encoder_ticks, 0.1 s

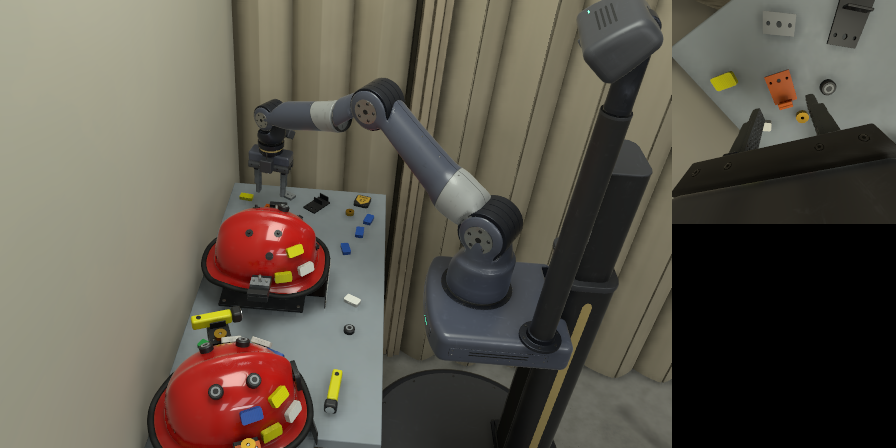R joints 32 63 46 2 72 -112, 589 -322 78, 1 3 -100, -98 18 0, 57. Torso joints 495. Base. Camera 362 1166 1125, 2 -79 -61, -100 -7 5
2412,2769,2566,2072,2862,772,57,495,0,0,2048

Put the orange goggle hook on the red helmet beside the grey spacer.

2411,2796,2554,2052,2840,772,58,495,0,0,2048
